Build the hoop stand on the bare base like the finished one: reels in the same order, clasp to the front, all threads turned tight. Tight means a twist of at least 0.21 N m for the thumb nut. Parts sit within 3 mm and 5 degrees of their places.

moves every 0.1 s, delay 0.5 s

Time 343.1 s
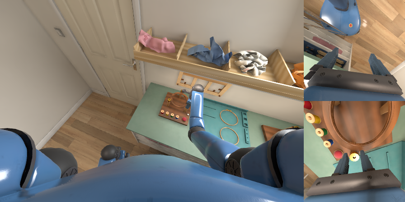C557 R576697365500600500547500588037e558644287 L441701268500600500400500501094e437633188

R500500500500454500500
R500499500500472500500
R500499500500490500500
hold
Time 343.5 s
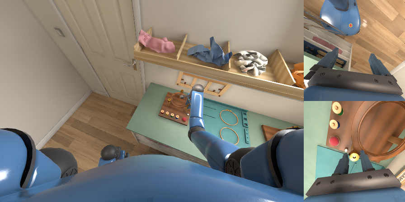C557 R576697365500600500476500597037e558644287 L441701268500600500400500501094e437633188

hold
R500500500500502500481
R500500499500506500500
R500500499500519500500
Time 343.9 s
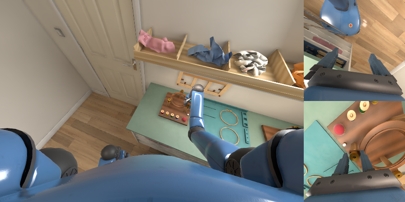C557 R576697365500600500430500571037e558644287 L441701268500600500400500501094e437633188

R500500500500531500500
R500500500500531500500
R500500500500525500500
R500500500500516500500
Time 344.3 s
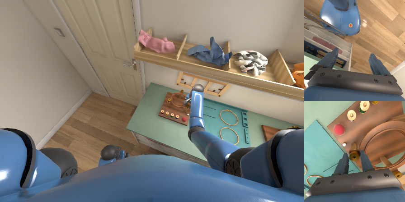C557 R576697365500600500431500572037e558644287 L441701268500600500400500501094e437633188

R500500500500510500500
R500500500500508500500
R500500500500507500500
R500500500500507500500
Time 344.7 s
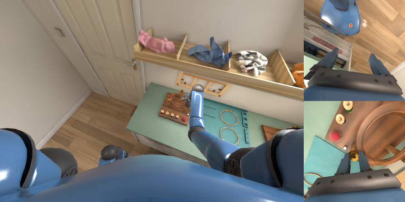C557 R576697365500600500464500593028e558644287 L441701268500600500400500501094e437633188

R500500500500508500500
R500500500500513500500
R500500500500518500500
R500500500500520500500
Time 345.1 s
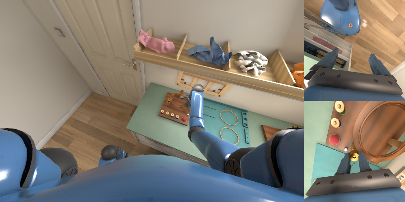C557 R576697365500600500479500598027e558644287 L441701268500600500400500501094e437633188

R500500500500520500500
R500500500500500500500
hold
hold
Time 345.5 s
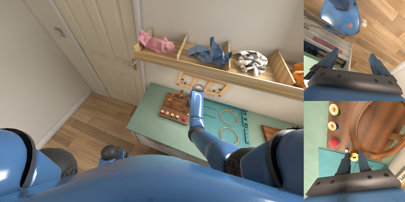C557 R576697365500600500496500600026e558644287 L441701268500600500400500501094e437633188

hold
hold
R500500500500501500500
R500500500500505500500
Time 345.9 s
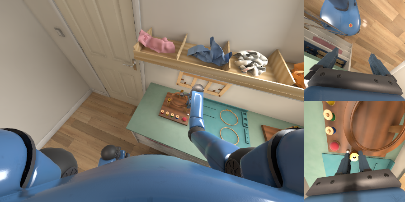C557 R576697365500600500507500600026e558644287 L441701268500600500400500501094e437633188

R500500500500510500500
R500500500500509500500
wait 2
R500500500500501500510
hold
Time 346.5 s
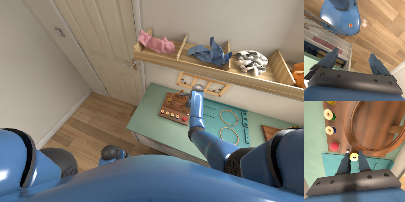C557 R576697365500600500511500599026e558644287 L441701268500600500400500501094e437633188

hold
hold
hold
hold
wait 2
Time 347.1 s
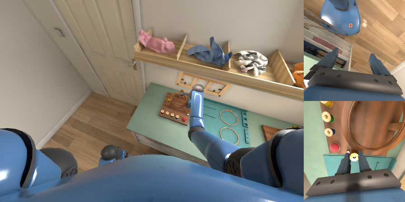C557 R576697365500600500516500599026e558644287 L441701268500600500400500501094e437633188

R501489499
R505479496500499500500
R519482486500497500500
R532491474500495500500
R539499468500493500500
R540505468500493500500
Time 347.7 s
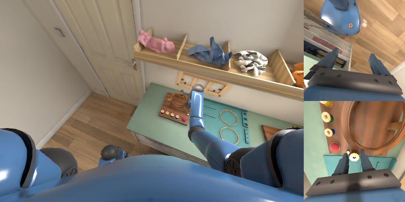C557 R576697365500600500517500599037e558644287 L441701268500600500400500501094e437633188

R540509468500493500500
R540511468499493500500
R540511469499493499500
R540511469500493499500
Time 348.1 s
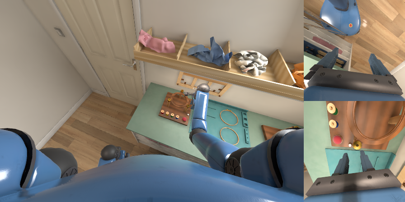C557 R584691359500600500513500599037e560646283 L442702267500600500400500501094e437633188

R540511468500494500500
R540511468500494500500
R540511468500493499500
R540512468500493499500
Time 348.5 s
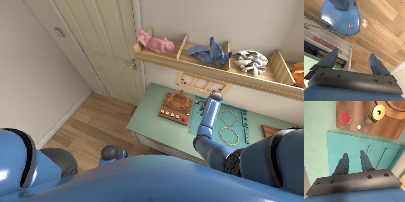C557 R601694344499600500502500600037e564648275 L441701268500600500400500501094e437633188

R540511469499493500500
R539511469499493500500
R539511469500493499500
R540511469500493499500
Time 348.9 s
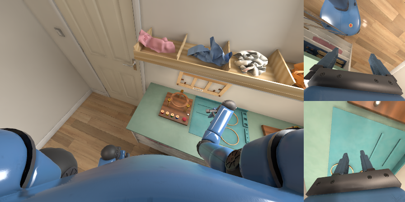C557 R619699330499600500491500600037e568649269 L441701268500600500400500501094e437633188

R540511469500494499500
R539511469500494499500
R538511469500494500500
R537511471500494500500
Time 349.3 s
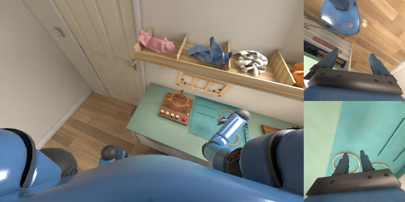C557 R637704316499600500481500598037e574648267 L441701268500600500400500501094e437633188

R531511476500494499500
R524510480499495499500
R515507487
R508504495500499500500
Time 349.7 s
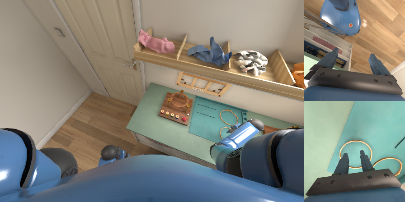C557 R654710302500600500471500596037e583645265 L441701268500600500400500501094e437633188

R503502498
hold
R499500500
hold
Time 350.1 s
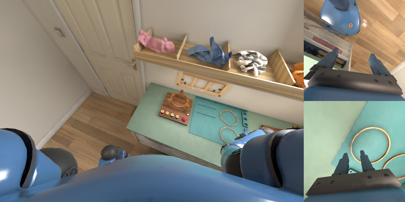C557 R667715290500600500463500593037e594640263 L441701268500600500400500501094e437633188

hold
hold
R500508501500500500486
R499517502
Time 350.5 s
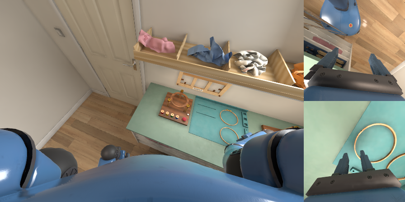C557 R670716289500600500462500592037e597639263 L441701268500600500400500501094e437633188

R499520502
R500519501
R501515500
R500511499
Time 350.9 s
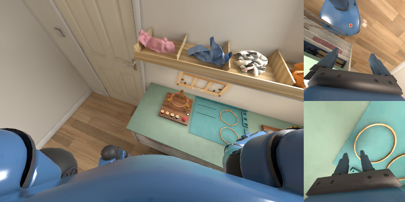C557 R670716289500600500462500592037e596639263 L441701268500600500400500501094e437633188

R500506500
R500502500
hold
hold
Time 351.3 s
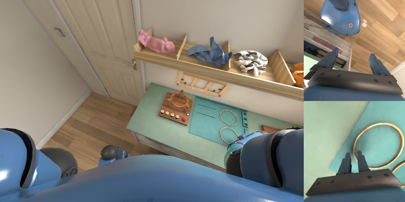C557 R669725289500600500462500592023e599636264 L441701268500600500400500501094e437633188

R499500500500500500478
hold
hold
hold
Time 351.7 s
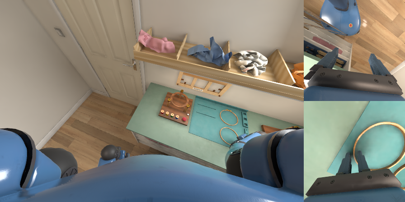C557 R670727289500600500462500592023e602635265 L441701268500600500400500501094e437633188

hold
hold
hold
hold
R496489504500499500500
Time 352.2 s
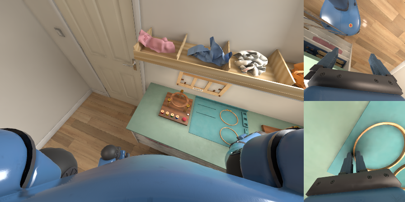C557 R670727289500600500462500592007e601635265 L441701268500600500400500501094e437633188

R490478510500497500500
R481472519500494500500
R473470527500491500500
R468469531500490500500
R467470532500489500500
R468472533500489501500
